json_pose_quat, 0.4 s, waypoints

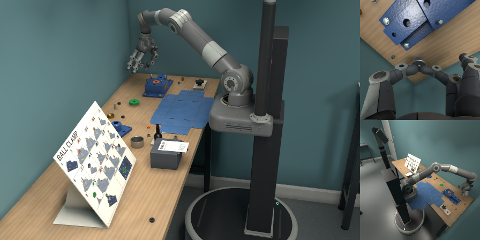R 639 -435 103, 6 -4 -100, 62 78 0, 4, tips 0 -16 159, 30 102 173, 0 11 161, -30 102 173. Base. Camera -110 1823 953, 21 -87 -45, -97 -23 -1
{"arm": {"position": [0.639, -0.435, 0.103], "rotation": [0.035, 0.328, 0.944, -0.011], "gripper": 0.004, "thumb": [0.000, -0.016, 0.159], "index": [0.030, 0.102, 0.173], "middle": [0.000, 0.011, 0.161], "ring": [-0.030, 0.102, 0.173]}, "base": [0.000, 0.000, 0.000]}

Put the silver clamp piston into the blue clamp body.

{"arm": {"position": [0.596, -0.384, 0.133], "rotation": [0.029, 0.460, 0.887, -0.017], "gripper": 0.000, "thumb": [0.000, -0.004, 0.152], "index": [0.030, 0.097, 0.175], "middle": [0.000, -0.007, 0.150], "ring": [-0.030, 0.097, 0.176]}}
